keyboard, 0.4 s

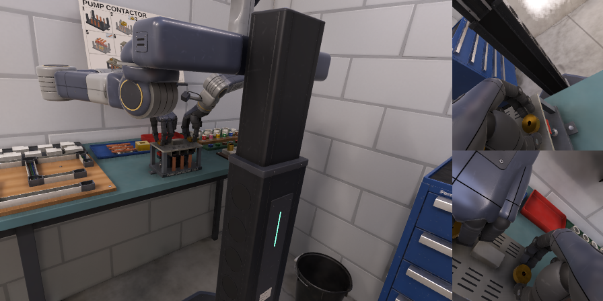R -113 269 953, 0 100 0, -64 0 77, 30, tips 14 24 124, 24 69 125, 7 70 125, -10 40 66, -21 39 59. L -212 267 870, 0 100 0, -74 0 67, 30, tips 15 -24 124, 24 -70 125, 6 -69 125, -10 -41 66, -21 -39 59. Base. Camera 390, 3 31 95, 100 -9 0

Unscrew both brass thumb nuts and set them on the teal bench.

R> d1 s1 e15 L> e16
